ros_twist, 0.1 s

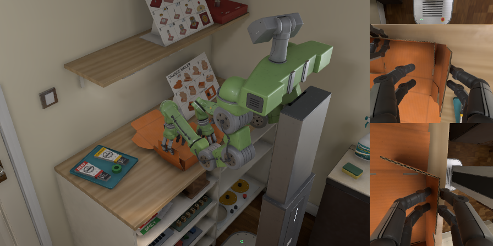R 392 -75 47, -25 0 -97, -97 -3 25, 0, tips 19 -6 145, 18 7 146, -18 5 145, -18 -8 146. L 462 117 135, 1 -15 -99, -2 99 -15, 63, tips 19 38 146, 18 -41 146, -18 -41 146, -18 41 146. Base. Camera -558 1215 1357, 53 -61 -58, -76 -65 0

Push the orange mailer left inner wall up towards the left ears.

right_twist: {linear: {x: 0.009, y: 0.003, z: 0.001}, angular: {x: -0.01, y: 0.19, z: 0.00}}
right_gripper: {position: 0.000}
right_thumb: {thumb_x: 0.000, thumb_y: 0.000, thumb_z: 0.000}
right_index: {index_x: 0.000, index_y: 0.000, index_z: 0.000}
right_middle: {middle_x: 0.000, middle_y: 0.000, middle_z: 0.000}
right_ring: {ring_x: 0.000, ring_y: 0.000, ring_z: 0.000}
left_twist: {linear: {x: 0.004, y: -0.130, z: -0.004}, angular: {x: 0.14, y: 0.04, z: -0.01}}
left_gripper: {position: 0.063}
left_thumb: {thumb_x: 0.000, thumb_y: 0.000, thumb_z: 0.000}
left_index: {index_x: 0.000, index_y: 0.000, index_z: 0.000}
left_middle: {middle_x: 0.000, middle_y: 0.000, middle_z: 0.000}
left_ring: {ring_x: 0.000, ring_y: 0.000, ring_z: 0.000}
cmd_vel: {linear: {x: 0.000, y: 0.000}, angular: {z: 0.00}}
